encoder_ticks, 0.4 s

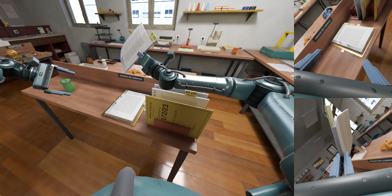R joints 86 40 -88 107 -18 -46 -41, 626 -73 368, 91 36 20, 40 -69 -61, 7. L joints 88 48 -81 49 -45 74 -115, 637 302 243, 31 -75 -58, -82 9 -56, 110. Torso joints 434. Base. Head -10 38. Camera 115 -15 506, 78 -13 -62, -17 -99 0
3029,2509,1049,3266,1841,1526,1576,7,3053,2592,1131,2610,1534,2894,744,110,434,0,0,2048,1936,2481

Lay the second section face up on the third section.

2968,2228,1084,3097,1791,1286,1638,0,3053,2593,1132,2611,1534,2894,744,110,433,0,0,2048,1936,2481
